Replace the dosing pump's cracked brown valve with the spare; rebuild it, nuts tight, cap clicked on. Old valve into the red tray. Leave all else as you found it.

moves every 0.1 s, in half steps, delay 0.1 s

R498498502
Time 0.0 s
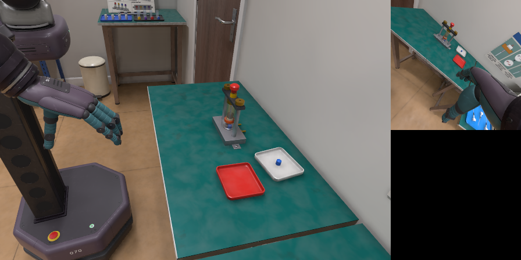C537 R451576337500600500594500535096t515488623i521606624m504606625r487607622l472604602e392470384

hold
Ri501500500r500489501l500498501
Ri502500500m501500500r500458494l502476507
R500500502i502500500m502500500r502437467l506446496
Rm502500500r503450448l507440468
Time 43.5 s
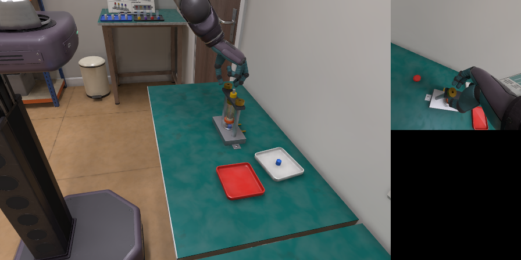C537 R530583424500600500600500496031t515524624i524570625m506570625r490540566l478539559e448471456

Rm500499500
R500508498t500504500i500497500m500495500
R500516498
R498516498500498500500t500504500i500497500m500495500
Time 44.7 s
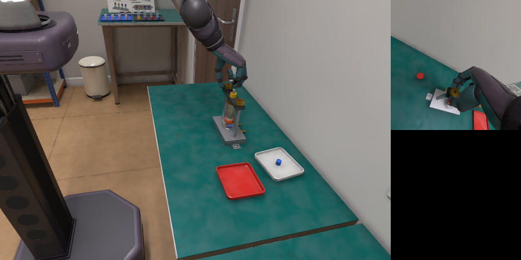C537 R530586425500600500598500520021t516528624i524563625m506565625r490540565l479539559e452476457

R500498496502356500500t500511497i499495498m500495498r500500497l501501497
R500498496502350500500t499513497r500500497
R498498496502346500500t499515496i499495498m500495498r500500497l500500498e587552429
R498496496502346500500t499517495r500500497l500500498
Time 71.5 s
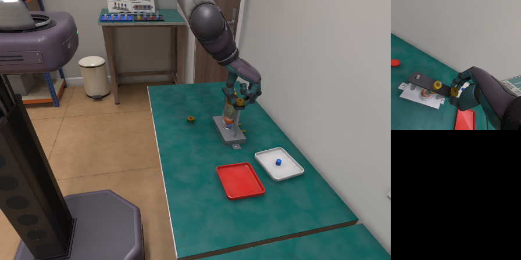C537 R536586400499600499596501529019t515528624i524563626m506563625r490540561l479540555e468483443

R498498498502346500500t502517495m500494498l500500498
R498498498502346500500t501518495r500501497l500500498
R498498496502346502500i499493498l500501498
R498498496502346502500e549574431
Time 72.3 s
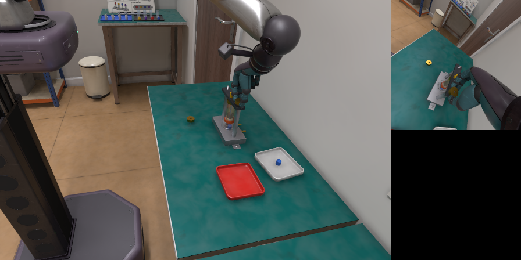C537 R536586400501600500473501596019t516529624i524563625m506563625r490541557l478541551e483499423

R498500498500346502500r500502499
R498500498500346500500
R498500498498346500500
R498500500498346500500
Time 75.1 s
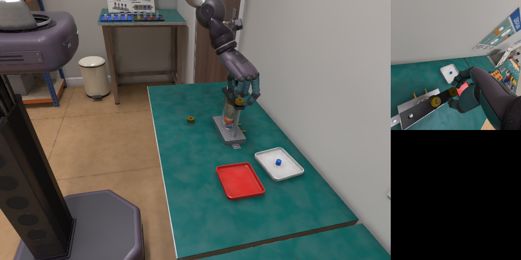C537 R536584399500600501574501433033t515523624i524571625m507570625r490541565l478539559e456477453

R502494504498632500500r500499501
R500494504498646500500
R498496500498652500500
R496498498498656500500
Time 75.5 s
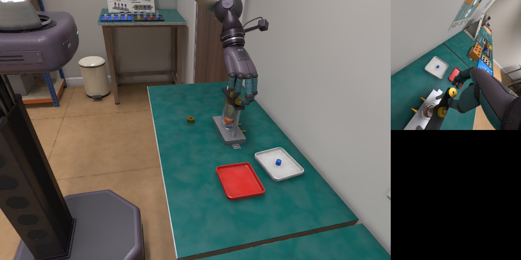C537 R536584400500600502514502401033t515523624i524571625m507570625r490540566l478539559e457502463

R496500496498656502500
R496498496498656502500
R495498494500656504500
R495498494500656504500
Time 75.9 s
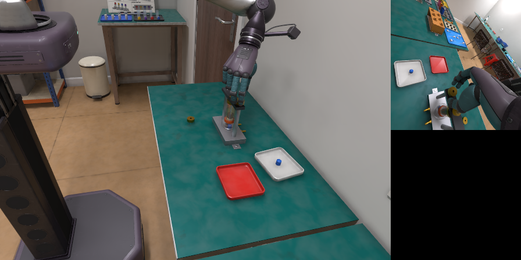C537 R536584400502600500436501423033t515523624i524571625m507570625r490540566l478539559e472510448

R495496494502656504500
R495496494502654502500
R497494494504654502500e550472378
R498494496504654502500
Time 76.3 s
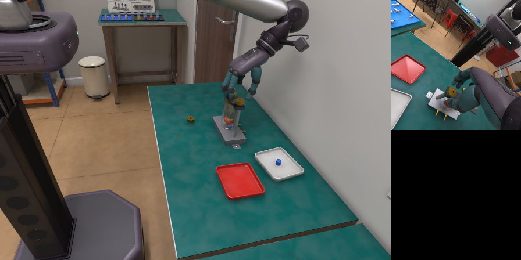C537 R536584400501600499400501495033t515523624i524571625m507570625r490540566l478539559e482510428

R500494496504656500500
R500496498504656500500
R500496498502658500500
R500496498502658500500
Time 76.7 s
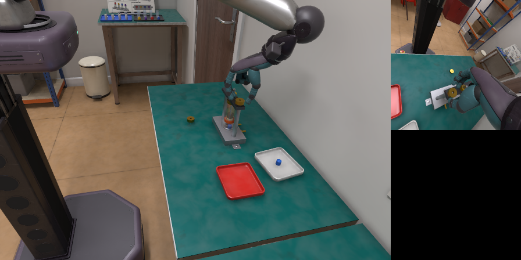C537 R536584400500600499429501571033t515523624i524571625m507570625r490540566l478539559e484501421

R498496498502656500500
R498496498502656500500
R498498500502654500500
R498498498502654498500
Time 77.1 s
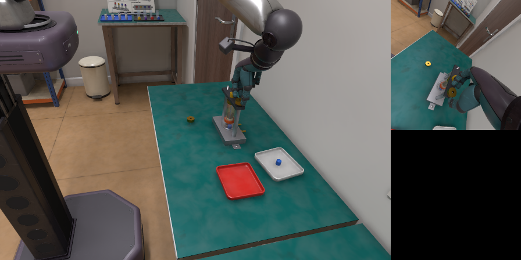C537 R536584400500600500506500600033t515523624i524571625m507570625r490540566l478539559e480490425

R496498498500654498500
R496498496500654498500e434444585
R496498496500656500500
R496498496500654500500
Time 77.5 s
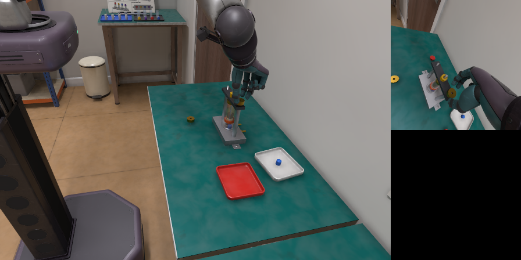C537 R536584400500600500571500571033t515523624i524571625m507570625r490540566l478539559e473482433

R494498497498652500500e420466585
R494498497498630498500
R496496498498586498500
R500496498498544496500
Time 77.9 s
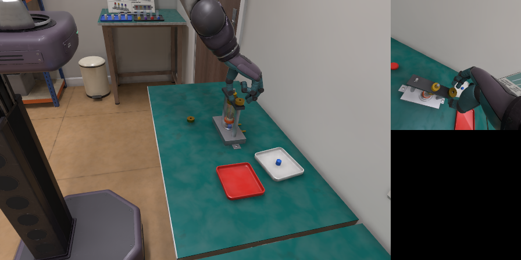C537 R535584400499600501599501490033t515523624i524571625m507570625r490540566l478539559e460475447

hold
hold
hold
hold
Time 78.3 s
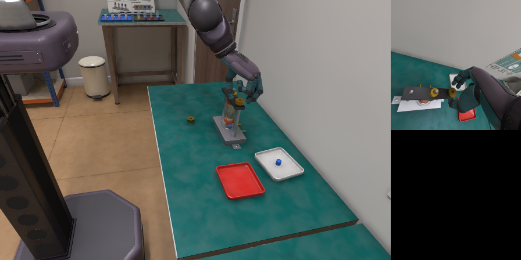C537 R536584400500600500598500478033t515523624i524571625m507570625r490540566l478539559e459474448

R498508498t500505500i500494500m500495500
R498516496
R498516498500498500500t500505500i500494500m500495500
R500510498500496500500t500504500i500494500m500495500
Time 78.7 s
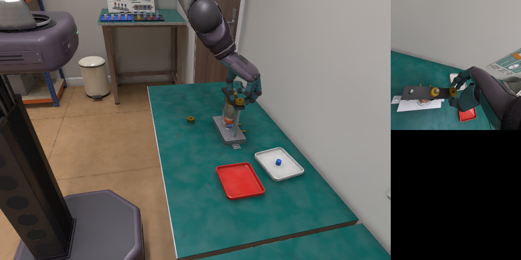C537 R536585400500600500598500478023t515527624i524565626m507566625r490540566l478539559e460476448

R500504498500494500500t500501500i500494500m500495500
R498502498500494500500t501503499i499498499m500499499
R498502498500494500500t501511497i498496498m499497498r500500498l501500499
R496500498500486500500t501517495i498493497m499494497r500500497l501500497
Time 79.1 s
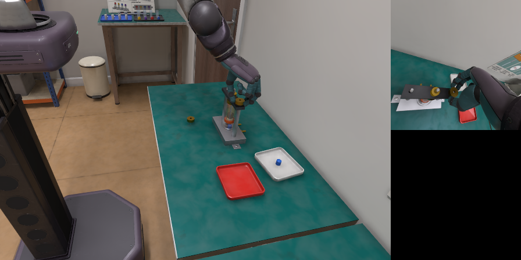C537 R536586400500600500598500481020t515528624i524563625m506564625r490540565l479539559e460477448

R498500498500450500500t501517495
R500500498500406500500t501514496r500500497l501500498e545532467
R500500498500372500500t500510497i499493498m500495498r500500497l500500498
R500500498502354500500t500512497l500500498e576544420
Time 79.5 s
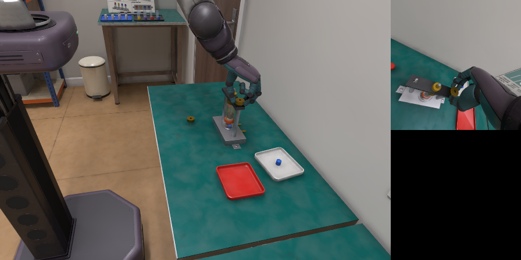C537 R536586400500600499600500510019t515529624i524563625m506563625r490540562l479540556e463479447

R498500496502348500500t501515496i499493498m500495498r500500497l500500498
R498500496502346500500t501518495i499493498m500495498l500501498
R498500496502346500500r500501497l500501498
R498500496502346502500l500501498e556566422
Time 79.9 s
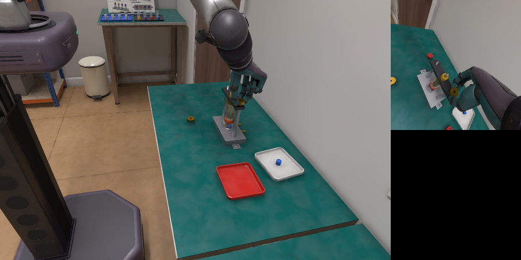C537 R536586400500600499562501579019t515528624i524562625m506562624r490540559l479540553e474485435

R498500498502346502500t500517495
R498500498502346502500r500501499l500501499
R498500498502346502500
R498500498500346502500
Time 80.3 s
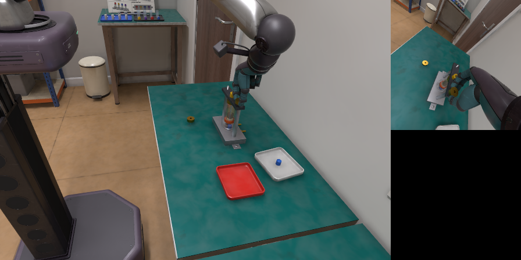C537 R536586400501600500473500596019t516529624i524563625m506563624r490542557l478542551e483498422

R498500498500346502500t499517495i499492498r499501499
R498500498500346502500e508556495
R498500498500346502500
R498500500500346500500
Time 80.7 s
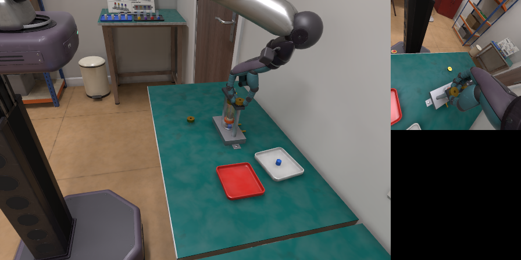C537 R536586400500600500411500546019t514529624i524562625m506563624r490542556l478542551e485507421

R498500500500346500500
R498500502498346500500
R498500502498346500500
R498500502498346500500
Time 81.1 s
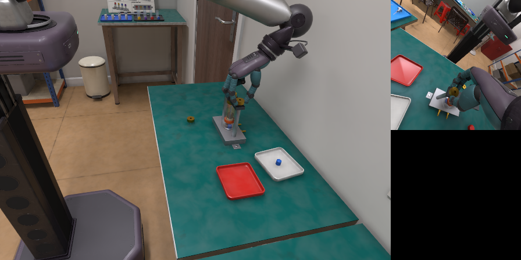C537 R536586400501600501406501466019t513529624i524562625m506563624r490542556l478542551e479509435

R498500500496344500500
R498500500496344500500
R498500500496344500500e394476620
R498500500496344500500
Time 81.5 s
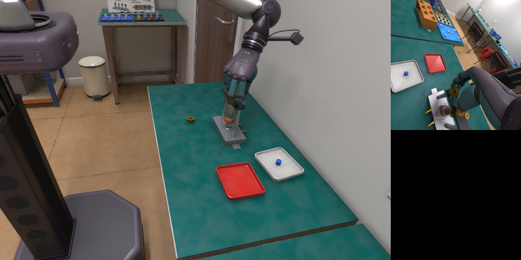C537 R536586400500600502461502408018t513529624i524562625m506563624r490542556l478542551e465505455

R498500500496344498500
R498500498496344498500
R496500498498348498500t503516495i498492497r500501500
R496502496498356498500t503514496i498493498m500495499
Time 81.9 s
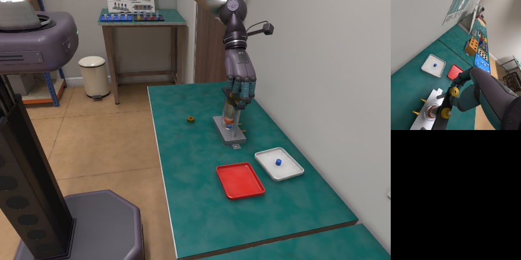C537 R536586400499600502542502409018t513529624i524562625m506563624r490543556l478542551e455491461

R496498498496392496500t501506499i499497500m500498500
R496498500495434494500t499500500i501501500m500501500r500499500
Rt498498500i501503500m500504500
R498498500t498496500i500504500m500506500
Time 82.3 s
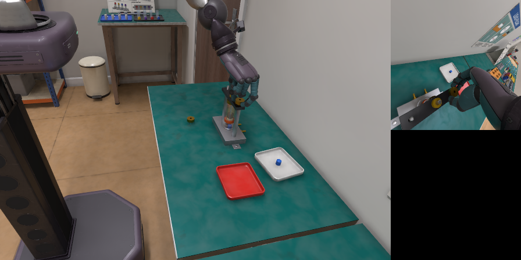C537 R536586400499600500578500438022t515527624i524564626m506564624r490542556l478542551e458473448

Ri500504500
Ri500504500m500502500
Rt500499500i500503500m500501501r500499504l500500503
Rt501499500l501498505
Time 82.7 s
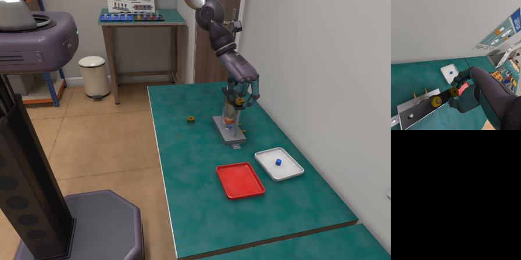C537 R536586400500600500579500439030t514524624i524569626m506569625r490542557l478542552e458472447

R498490498m501501501r500499507l500499503
R498482498500502500500l501498504
R498482496502532502500r500500505l501499504
R500488498502572502500m500501500r500500502l501499503e467610604
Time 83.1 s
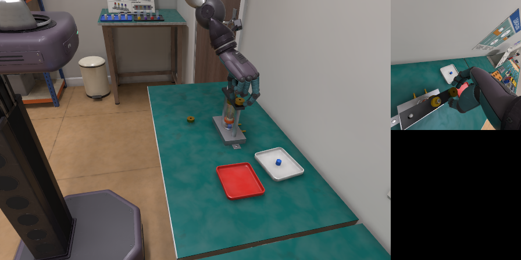C537 R536584399500600500577500436031t514523624i524570626m507570626r490540564l479539558e457472448

R500494502500608500500r500500502l500500502e468664620
R500494504498632500500
R500494504498646498500
R498496500498652500500
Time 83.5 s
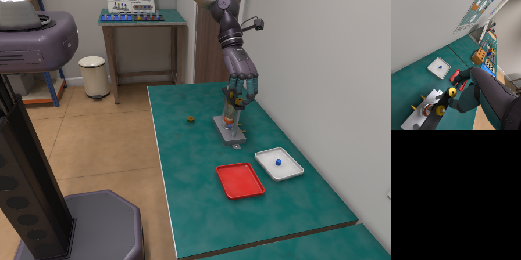C537 R536583400500600501525501403032t514523624i524570626m506571626r490540566l478539560e455496463

R498498498498656500500
R496498496498656502500
R495498494498656502500
R495498494500656504500
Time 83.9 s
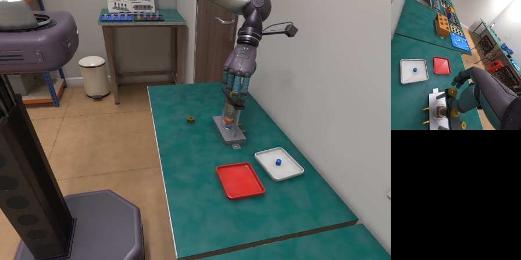C537 R536583400502600500445501417032t514523624i524570626m506571626r490540566l478539560e468508453

R495498494500656504500
R495496494502654504500
R495496494502654502500
R497496494504654502500e546474381
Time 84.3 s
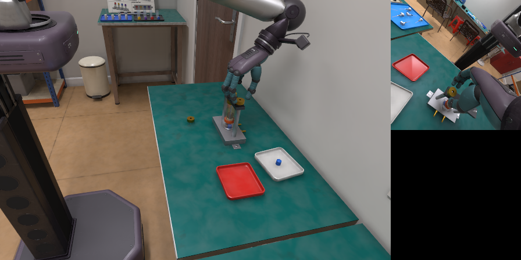C537 R536584400501600499401501485032t514523624i524570626m506571626r490540566l478539560e481510432

R498496496504656500500
R500494498504656500500
R500494498504656500500
R500496498504656500500
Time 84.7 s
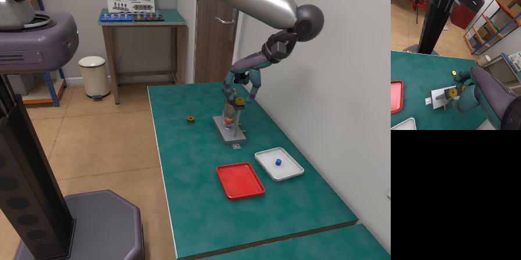C537 R536583400501600499422501563032t514523624i524570626m506571626r490540566l478539560e484504421

R500496498504658500500
R498496498502658500500
R498496498502656500500
R498498498502654500500
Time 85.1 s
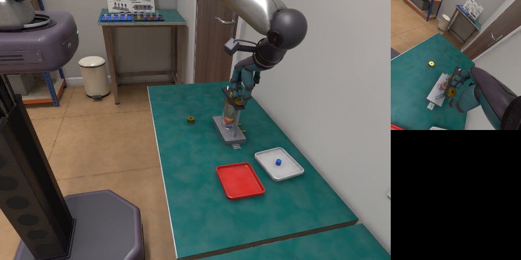C537 R536583400500600499485501599032t514523624i524570626m506571626r490540566l478539560e483495422

R498498498502654500500
R496498498500654500500
R496498498500654500500
R494498497500656500500e425454594
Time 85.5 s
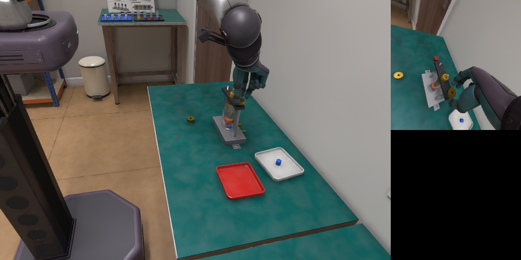C537 R536583400499600500571500571032t514523624i524570626m506571626r490540566l478539560e473482433

R494498497500654498500
R494498497498652498500
R496498496498630498500e434468559
R498496498498586498500
